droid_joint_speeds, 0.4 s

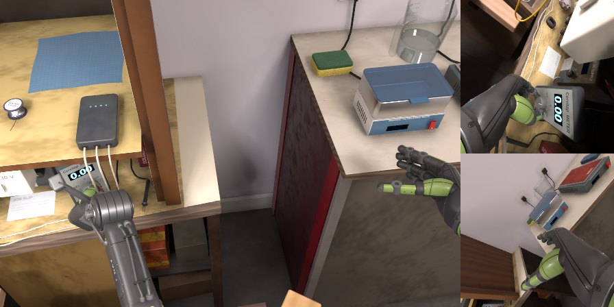R joints 36 14 -42 136 -7 -90 129, 476 -10 263, 62 76 -19, 74 -65 -20, 96, tips 15 -12 123, 21 106 124, 4 106 125, -13 107 122, -28 104 102. L joints 42 36 -5 59 13 -62 141, 657 573 63, 92 2 -38, 29 -67 69, 14, tips 15 -27 124, 15 -68 125, 6 -45 63, -10 -42 56, -22 -42 51. Torso joints 332. Camera 45 336 858, 65 -9 -76, -14 -99 0

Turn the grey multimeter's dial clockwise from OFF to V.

[0.00, 0.00, 0.00, 0.00, 0.00, 0.00, 0.00, 0.00, 0.000, 0.000, 0.000, 0.000, 0.000, 0.000, 0.000, 0.000, 0.000, 0.000, 0.000, 0.000, 0.000, 0.000, 0.000, 0.00, 0.00, 0.00, 0.00, 0.00, -0.01, 0.00, 0.79, -0.004, 0.050, 0.010, -0.005, -0.053, 0.012, 0.000, 0.000, 0.000, 0.000, 0.000, 0.000, 0.000, 0.000, 0.000, 0.000]
